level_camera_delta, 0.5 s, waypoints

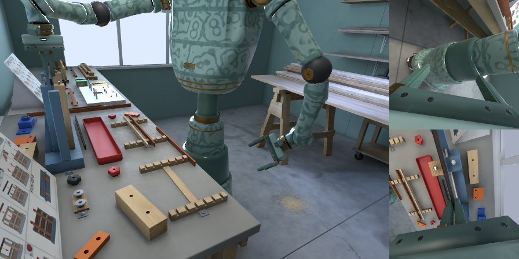R -484 164 824, 3 100 -4, -87 1 -50, 5. L 294 519 933, -75 62 24, -23 -58 78, 110. Base. Camera 1258, 2 39 92, 100 -4 0

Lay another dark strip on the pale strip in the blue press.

R498515505504500503495 B500500500
